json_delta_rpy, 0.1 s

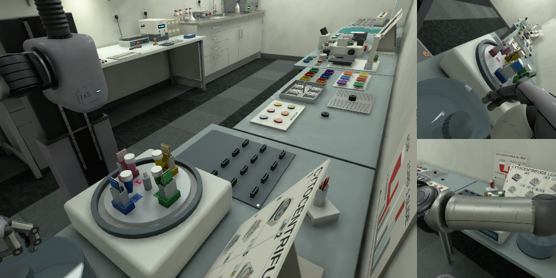R 459 -378 153, 0 0 -100, 0 100 0, 58, tips 13 4 105, 20 76 106, 5 75 105, -9 34 55. Base. Camera 853 -355 489, -52 67 -52, 81 59 -5

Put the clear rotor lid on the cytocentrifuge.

{"arm": {"position": {"x": -0.5, "y": -0.2, "z": -0.5}, "grip": 0.75}}
